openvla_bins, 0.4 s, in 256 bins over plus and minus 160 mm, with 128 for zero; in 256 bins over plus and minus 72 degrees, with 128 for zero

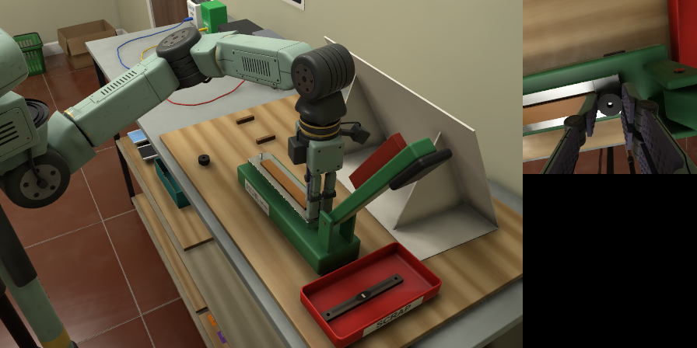R 95 48 797, 3 79 61, 28 58 -76, 25. Camera 638, -3 -79 -61

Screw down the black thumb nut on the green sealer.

128 128 128 130 193 178 45
